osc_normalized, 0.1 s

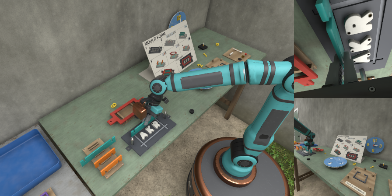R 492 393 47, 0 43 -90, -100 -2 -1, 5. Camera 16 838 910, 50 -48 -72, -68 -73 1

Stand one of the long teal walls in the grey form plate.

[-0.001, 0.009, -0.005, 0.007, -0.006, 0.000, 1.00]
